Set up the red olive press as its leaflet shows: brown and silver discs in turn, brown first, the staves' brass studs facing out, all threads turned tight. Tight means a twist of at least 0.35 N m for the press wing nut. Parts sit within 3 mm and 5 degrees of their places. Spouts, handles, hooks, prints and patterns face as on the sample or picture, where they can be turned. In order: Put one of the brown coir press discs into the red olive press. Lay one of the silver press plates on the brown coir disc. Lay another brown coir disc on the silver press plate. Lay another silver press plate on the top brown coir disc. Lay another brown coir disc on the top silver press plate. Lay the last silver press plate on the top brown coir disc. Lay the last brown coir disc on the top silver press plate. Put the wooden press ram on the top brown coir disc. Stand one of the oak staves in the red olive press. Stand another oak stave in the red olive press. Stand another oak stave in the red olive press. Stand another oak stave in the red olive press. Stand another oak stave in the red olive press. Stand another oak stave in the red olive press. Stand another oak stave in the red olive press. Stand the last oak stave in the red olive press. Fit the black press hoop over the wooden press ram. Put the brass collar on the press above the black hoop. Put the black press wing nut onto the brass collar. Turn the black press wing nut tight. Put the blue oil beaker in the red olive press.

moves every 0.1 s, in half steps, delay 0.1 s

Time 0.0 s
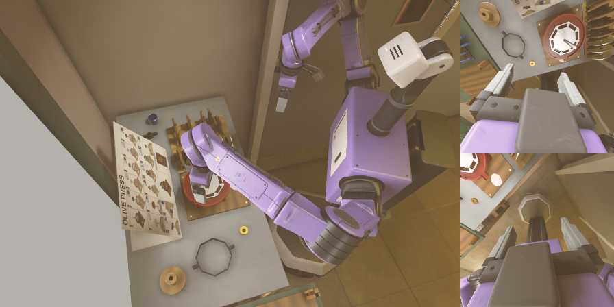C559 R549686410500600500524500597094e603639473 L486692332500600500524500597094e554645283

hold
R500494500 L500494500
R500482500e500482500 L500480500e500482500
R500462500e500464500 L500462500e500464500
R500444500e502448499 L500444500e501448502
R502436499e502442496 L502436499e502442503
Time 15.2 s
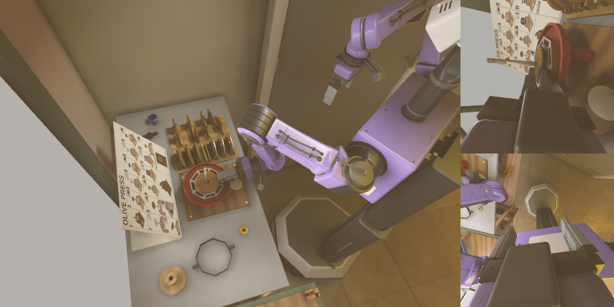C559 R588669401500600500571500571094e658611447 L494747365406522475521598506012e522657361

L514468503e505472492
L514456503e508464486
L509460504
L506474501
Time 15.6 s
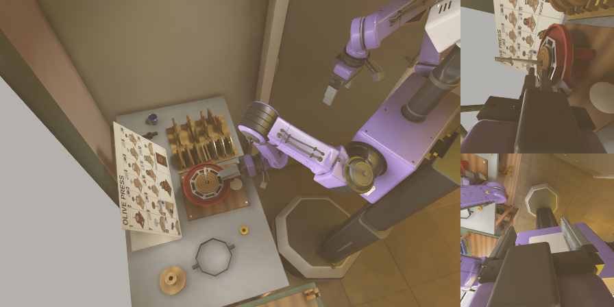C559 R588669401500600500571500571094e658611447 L496743366406522475521598506012e522653360

hold
hold
hold
hold
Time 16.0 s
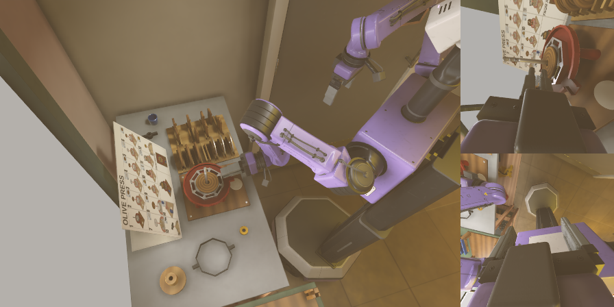C559 R588669401500600500571500571094e658611447 L496740366406522475521598506012e523650359

L497510499
L494522499
L489538498
L486544497e488540507
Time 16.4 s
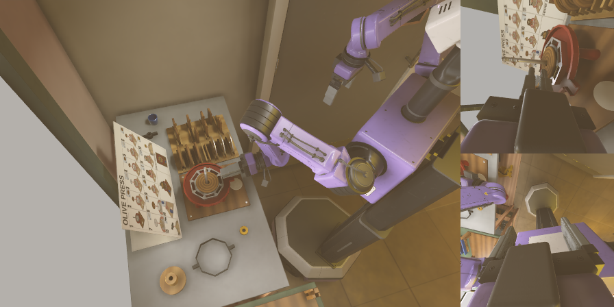C559 R588669401500600500571500571094e658611447 L496741366406522475521598506012e523652360

L486536497
L488520496
L489508498
L491502496
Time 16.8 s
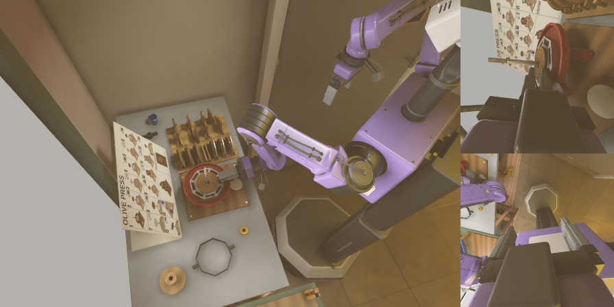C559 R588670401500600500571500571094e658610447 L494747365406521475521598506012e521657361

hold
hold
hold
hold
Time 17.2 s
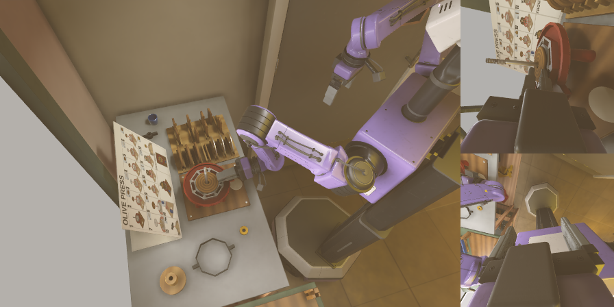C559 R588669401500600500571500571094e658610447 L492748365406522475521598506012e521657360

hold
L508496502
L515490505
L520476506
L520464506
L517460504e508466490
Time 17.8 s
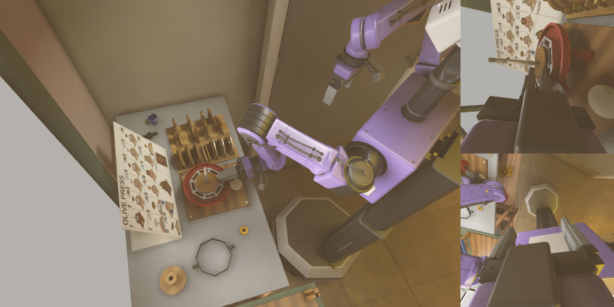C559 R588670401500600500571500571094e658610447 L494746365406522475521598506012e522656361

L511466502
L504478500
hold
hold
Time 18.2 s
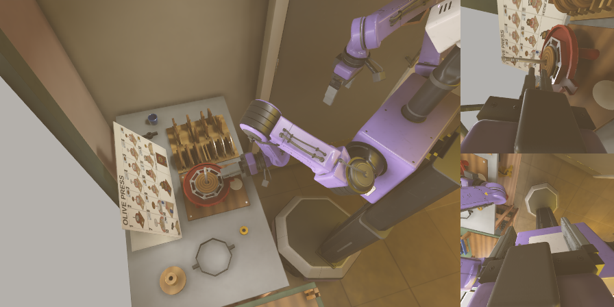C559 R588669401500600500571500571094e658611447 L497740366406522475521598506012e523651359

hold
L500500512502500492500
L501502521505498485500
L503504531508498476500
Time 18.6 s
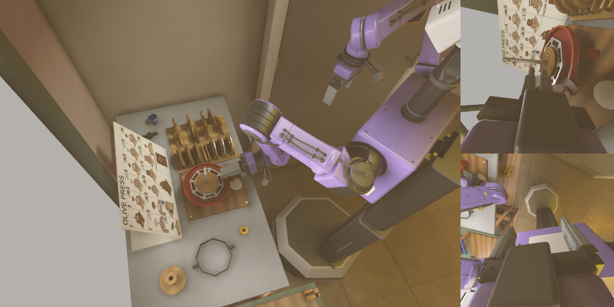C559 R588669401500600500571500571094e658611447 L496740367406524475523597506012e523650359

L504504540510498470500
L505506549511500462500e481492425
L506504558513500456500e480496416
L507506560513500454500
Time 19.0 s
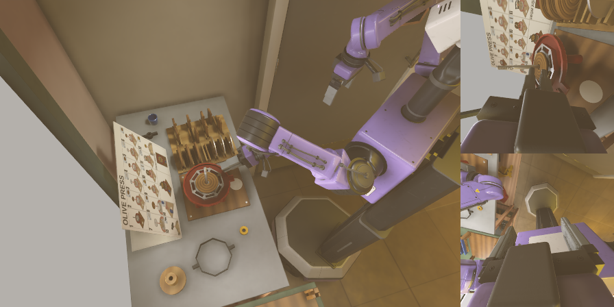C559 R588669401500600500571500571094e658611447 L497741373412542476540591512012e520648350

L508504561515498453512
L508504561516498454500
L509504563516498454500
L512504564515500453500
